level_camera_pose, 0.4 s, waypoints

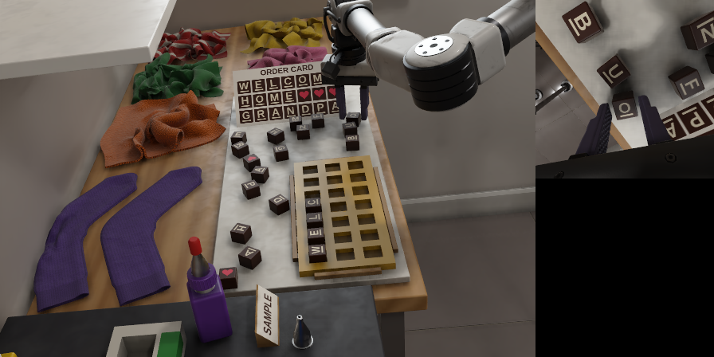R 99 633 1207, 0 100 0, -95 0 31, 34. Camera 671, -7 54 84, 99 12 0
R525658552500600500405500531034

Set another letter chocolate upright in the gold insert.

R525659552500600500405500531022
